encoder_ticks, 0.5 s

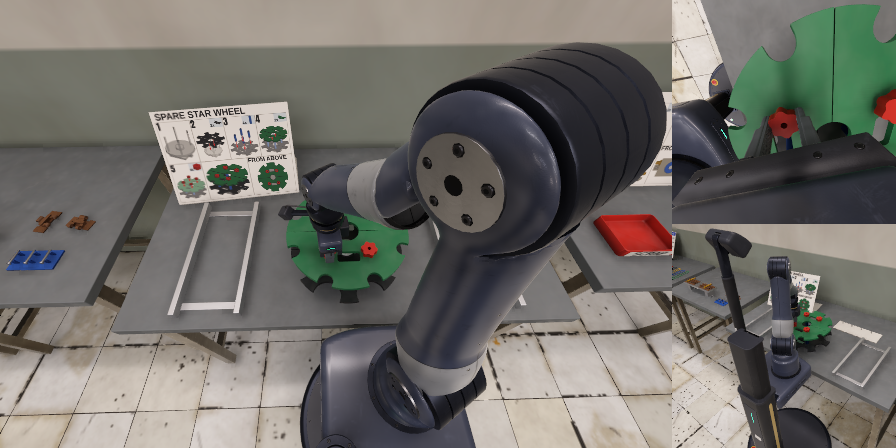R joints -28 18 113 0 49 -68, 340 151 165, 0 0 -100, 99 11 0, 34. Torso joints 539. Base. Head -3 54. Camera 13 150 734, 58 -3 -81, -5 -100 0
1725,2249,3334,2046,2608,1280,34,539,0,0,2048,2014,2668

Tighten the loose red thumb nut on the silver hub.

1725,2249,3333,2046,2612,1912,0,539,0,0,2048,2014,2668
